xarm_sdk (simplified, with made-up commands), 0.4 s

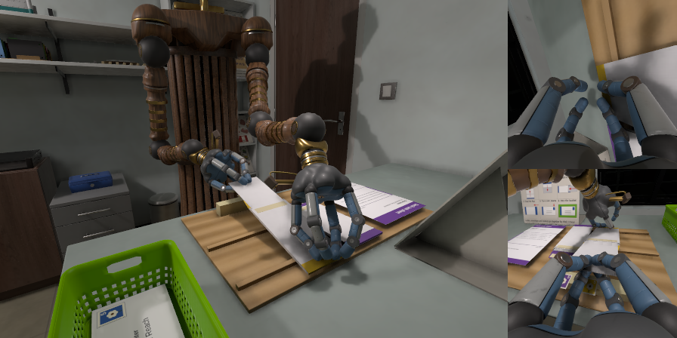R 640 -43 95, 88 41 -25, 11 -67 -73, 2, tips 0 -11 177, 11 0 178, -1 10 178, -11 0 178. L 971 18 45, 60 -19 -77, -68 -63 -38, 33, tips 0 27 179, 26 0 179, 0 -26 179, -26 0 179. Base. Camera 1309 -275 330, -90 35 -26, 37 93 -2
right.set_servo_cartesian([639.8, -42.8, 94.7, -108.7, -39.6, -53.1])
right.set_gripper_position(9)
right.move_thumb(0.0, -11.4, 177.2)
right.move_index(10.9, -0.2, 177.8)
right.move_middle(-0.6, 10.2, 178.4)
right.move_ring(-10.7, -0.1, 178.2)
left.set_servo_cartesian([970.5, 17.6, 45.1, -153.8, -30.5, -61.4])
left.set_gripper_position(144)
left.move_thumb(0.0, 26.7, 178.7)
left.move_index(26.2, 0.1, 178.7)
left.move_middle(0.0, -26.0, 179.1)
left.move_ring(-26.1, 0.3, 178.6)
base.move(0.0, 0.0, 0.0)

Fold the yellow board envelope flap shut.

right.set_servo_cartesian([639.9, -42.9, 94.6, -108.6, -39.6, -53.2])
right.set_gripper_position(27)
right.move_thumb(0.0, -13.1, 177.3)
right.move_index(13.6, -0.3, 177.6)
right.move_middle(-0.6, 11.7, 178.2)
right.move_ring(-13.2, 0.2, 178.1)
left.set_servo_cartesian([969.5, 17.4, 41.0, -154.0, -30.5, -61.4])
left.set_gripper_position(154)
left.move_thumb(0.0, 28.7, 179.7)
left.move_index(26.1, 0.1, 178.8)
left.move_middle(0.1, -26.2, 179.2)
left.move_ring(-30.5, 2.0, 180.3)
